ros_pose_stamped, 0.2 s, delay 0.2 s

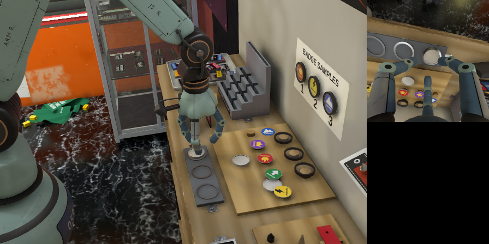R 406 60 54, 0 0 -100, 31 95 0, 48, tips 0 -32 147, 28 16 147, -28 16 146. Base. Camera 315 -736 629, 6 84 -54, 99 -12 -9
pose: {position: {x: 0.4061, y: 0.0604, z: 0.0537}, orientation: {x: -0.157, y: -0.988, z: 0.001, w: 0.000}}
gripper: {position: 0.0482}
thumb: {thumb_x: 0.0000, thumb_y: -0.0321, thumb_z: 0.1466}
index: {index_x: 0.0275, index_y: 0.0162, index_z: 0.1467}
middle: {middle_x: -0.0281, middle_y: 0.0160, middle_z: 0.1464}
base: {forward: 0.0000, left: 0.0000, turn_left: 0.000}

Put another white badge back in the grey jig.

pose: {position: {x: 0.4771, y: 0.0217, z: 0.0582}, orientation: {x: -0.127, y: -0.992, z: 0.000, w: 0.002}}
gripper: {position: 0.0485}
thumb: {thumb_x: 0.0000, thumb_y: -0.0322, thumb_z: 0.1466}
index: {index_x: 0.0277, index_y: 0.0162, index_z: 0.1467}
middle: {middle_x: -0.0283, middle_y: 0.0160, middle_z: 0.1464}
base: {forward: -0.0001, left: 0.0002, turn_left: 0.000}
